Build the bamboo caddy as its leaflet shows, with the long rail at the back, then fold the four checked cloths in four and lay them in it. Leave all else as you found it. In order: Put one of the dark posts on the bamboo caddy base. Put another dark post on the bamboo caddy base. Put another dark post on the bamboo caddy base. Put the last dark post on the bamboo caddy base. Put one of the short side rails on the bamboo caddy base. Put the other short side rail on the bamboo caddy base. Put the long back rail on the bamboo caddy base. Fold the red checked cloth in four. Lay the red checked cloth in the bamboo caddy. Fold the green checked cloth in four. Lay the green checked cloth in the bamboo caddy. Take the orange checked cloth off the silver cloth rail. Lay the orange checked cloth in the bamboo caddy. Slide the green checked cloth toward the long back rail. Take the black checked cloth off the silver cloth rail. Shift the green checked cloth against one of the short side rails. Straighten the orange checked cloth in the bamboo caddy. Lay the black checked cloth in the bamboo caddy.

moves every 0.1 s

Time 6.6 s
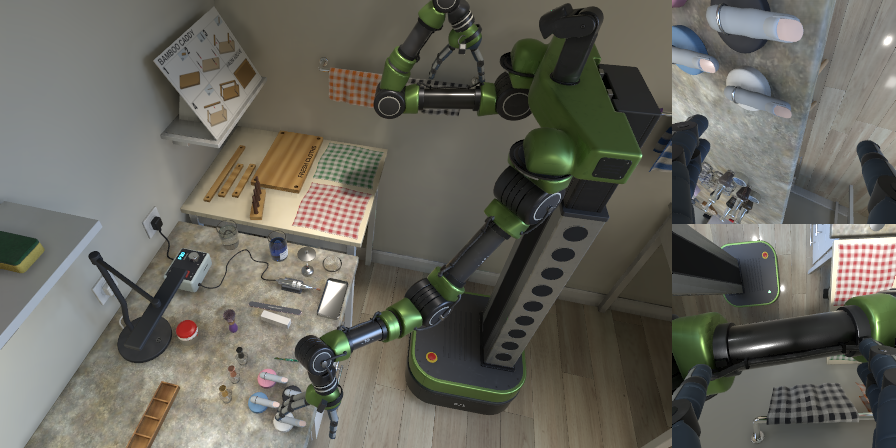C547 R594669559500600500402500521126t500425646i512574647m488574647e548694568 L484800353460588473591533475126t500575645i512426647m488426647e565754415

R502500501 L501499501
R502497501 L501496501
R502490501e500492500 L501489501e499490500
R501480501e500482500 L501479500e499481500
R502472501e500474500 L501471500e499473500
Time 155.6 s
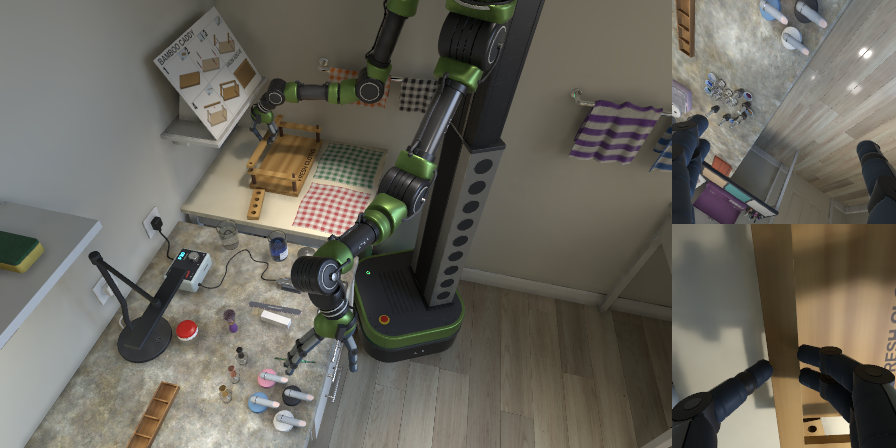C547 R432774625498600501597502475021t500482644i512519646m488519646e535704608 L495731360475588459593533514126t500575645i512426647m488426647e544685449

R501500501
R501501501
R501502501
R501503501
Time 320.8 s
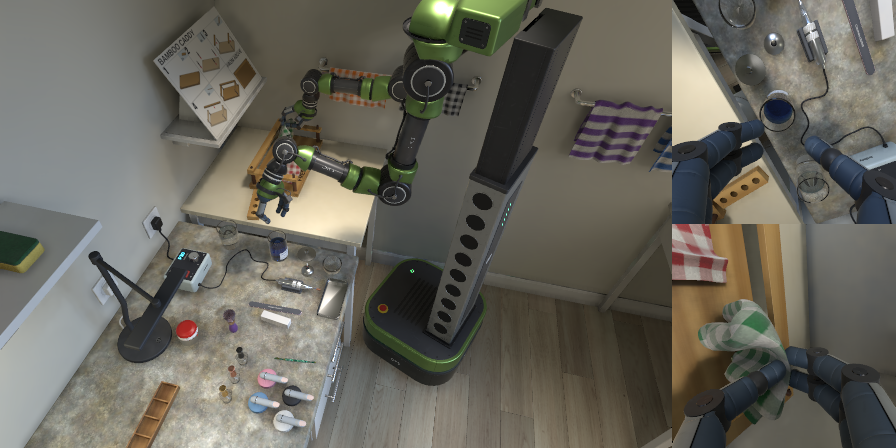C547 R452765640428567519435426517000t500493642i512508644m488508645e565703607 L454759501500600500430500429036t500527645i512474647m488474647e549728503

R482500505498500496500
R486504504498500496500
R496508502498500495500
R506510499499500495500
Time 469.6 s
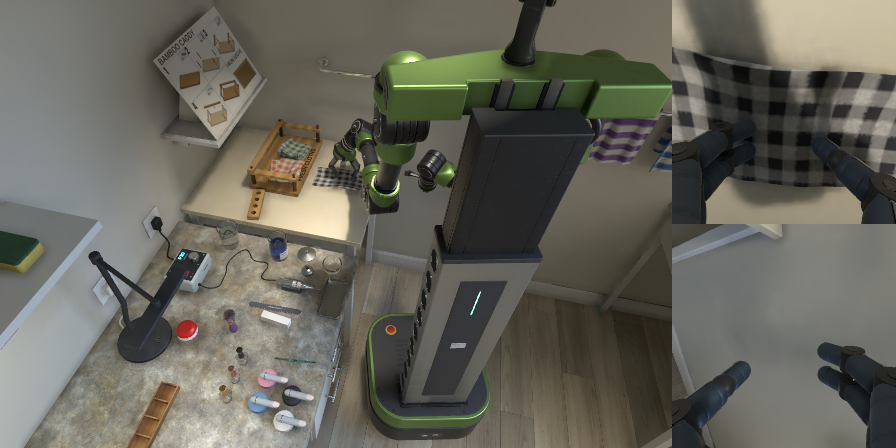C547 R592775573522547585512412545059t500461645i512538647m488537646e652752486 L513800598502600499402502520049t500534646i512467646m488467647e540748509

R501500499 L501504499
L501505499
L501505499
L500505499
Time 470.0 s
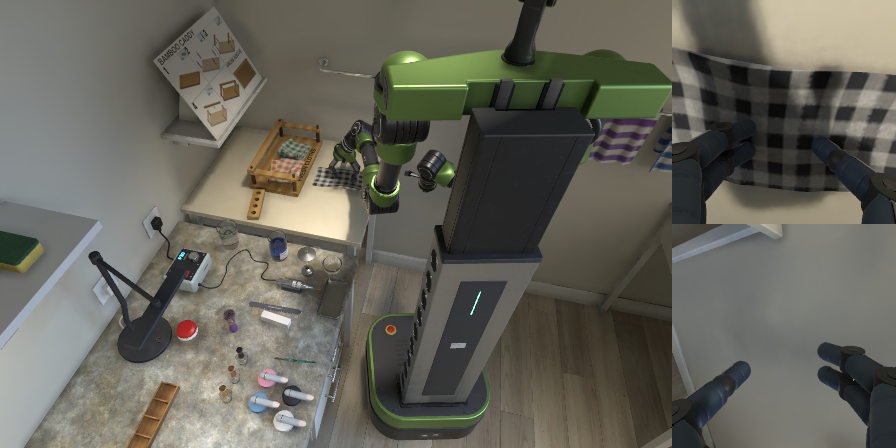C547 R592775573522547585512412545059t500461645i512538647m488537646e652752486 L513801598502600499402502520049t500534645i512467646m488467647e540748509

L501505499
hold
R500500500 L501504499t500501500
hold
Lm500499500
hold
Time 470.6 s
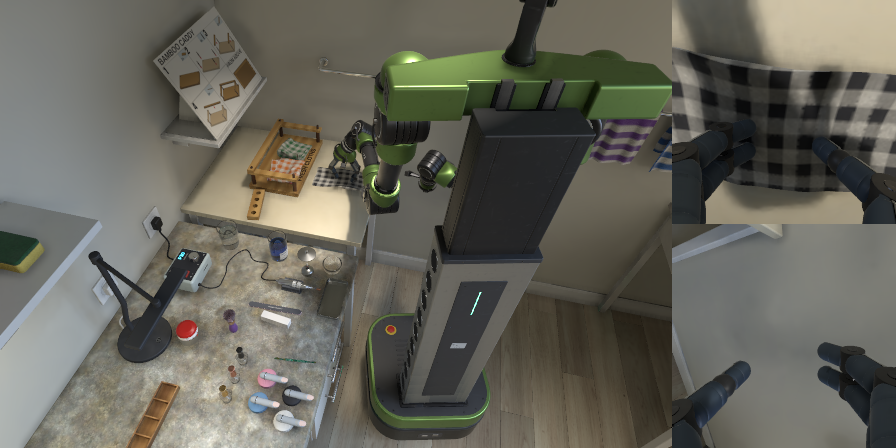C547 R592775573522547585512412545059t500461645i512538647m488537646e652752486 L513802598501600500402502520050t500534645i512467646m488467646e540748509

hold
Lt500495500i500506500m500505500
Lt500489500i500512500m500512500
Lt500489500
Lt500496500i500503500m500503500
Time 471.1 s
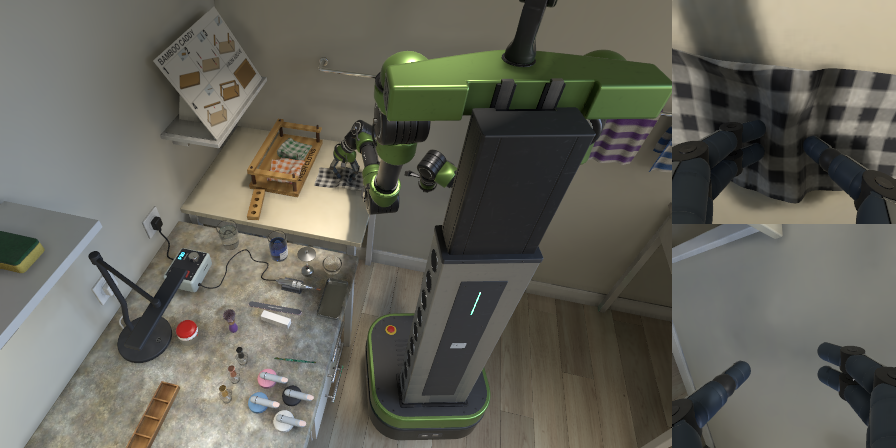C547 R592775573522547585512412545059t500461645i512538647m488537646e652752486 L513802598502600500402502520031t500525645i512477646m488477646e540748509

L500503498t500491498i500507499m500507499
Lt500485495i500511497m500511497
Li500511497
Lt500490497i500509498m500509498
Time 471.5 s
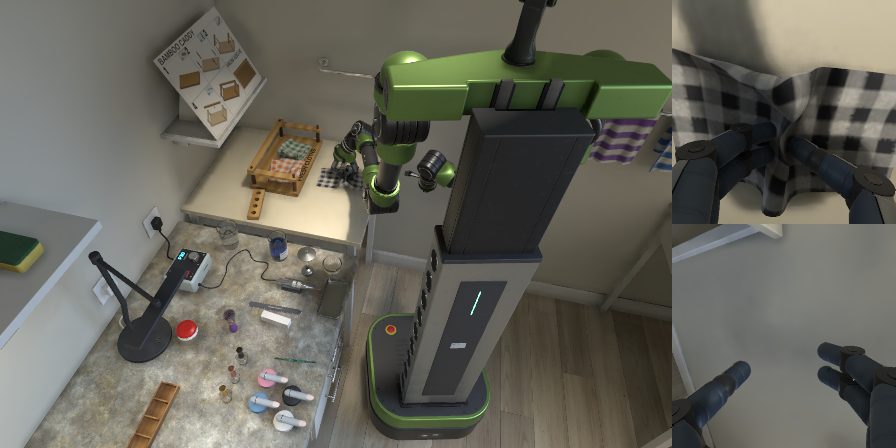C547 R592775573522547585512412545059t500461645i512538647m488537646e652752486 L513802598502600499402502520008t500512641i512486644m488486643e540748509

Lt500494499i500506499m500506499
Li500505500m500505500
Lt500496500i500505500m500505500
Lt500495499i500505499
L500501499t500494499i500506499m500505499
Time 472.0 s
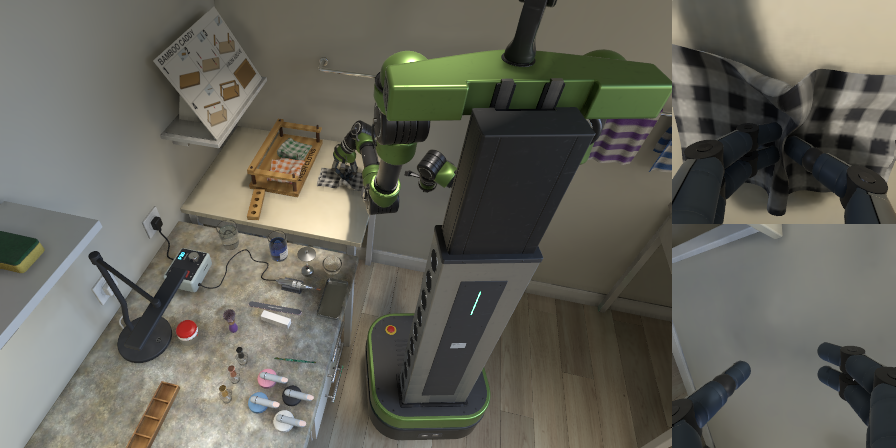C547 R592775573522547585512412545059t500461645i512538647m488537646e652752486 L513802598502600499402502520002t500509641i512490644m488490644e540748509

Lt500494498m500506498
Lt500494498i500506498
Li500507498m500507498
Lt500493497
L500499499
L500491499
L500480499
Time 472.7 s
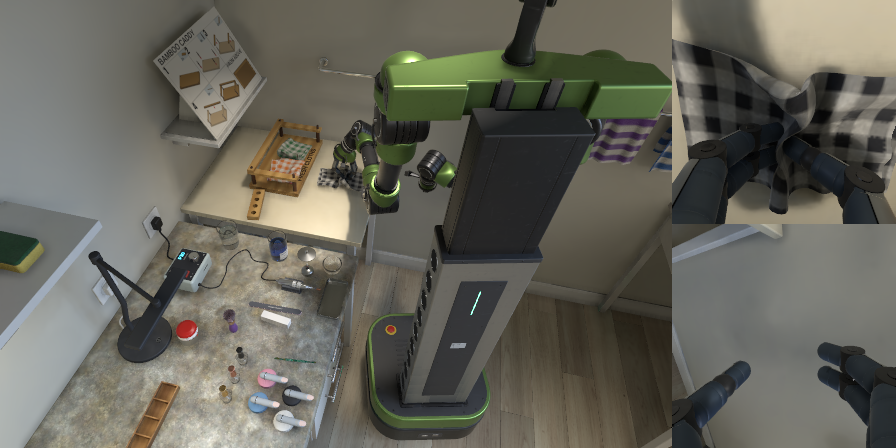C547 R592775573522547585512412545059t500461645i512538647m488537646e652752486 L513802598502600499402502520000t500508642i512491644m488491644e540748509

L500466499m500507498
L500454500i500506498
L500448500500501500500i500506498
L499446500t500493498i500506498
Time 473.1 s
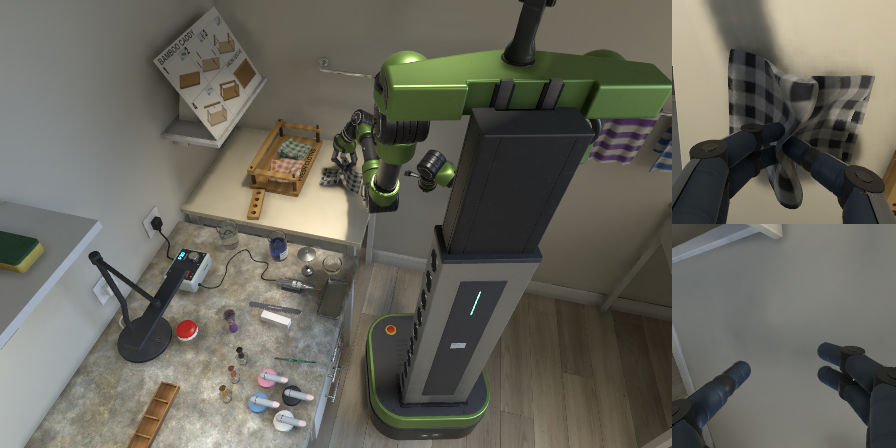C547 R592775573522547585512412545059t500461645i512538647m488537646e652752486 L513790598502600500402502520000t500507642i512492644m488492645e540748510

L497446500500502500500
L495448501500502501500t500492497i500507497m500507497
L494451502500502501500
L494457502500502502500m500508497
